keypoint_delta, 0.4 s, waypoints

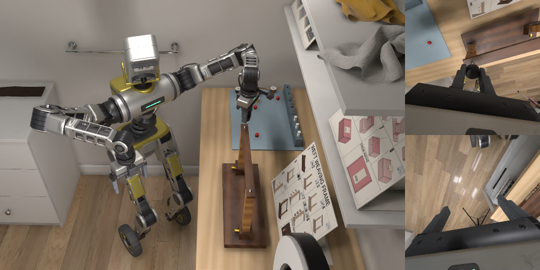R -267 1149 975, 0 100 0, 79 0 61, 110. L 180 1074 1257, 0 100 0, -52 0 -86, 29. Base. Camera 1437, 0 68 73, 100 0 0

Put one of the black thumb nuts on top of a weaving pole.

L500516500505500508494500491 B500500500
